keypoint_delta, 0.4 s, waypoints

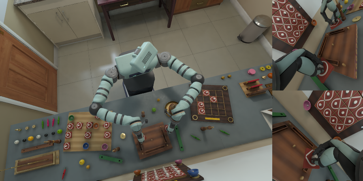R -27 1035 1, 0 100 0, 23 0 -97, 5, tips 12 30 104, 21 48 105, 5 48 105. L 181 1036 70, 0 100 1, 29 -1 96, 5, tips 12 -30 105, 21 -47 106, 5 -49 105. Base. Camera 1182, -6 94 35, 100 7 0

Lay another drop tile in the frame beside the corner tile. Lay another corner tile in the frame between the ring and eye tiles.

R500499502502500494499500504t501509497i499496498m500497499 L500499502499500494502500504t502490497i498506498m500504498 B496616624
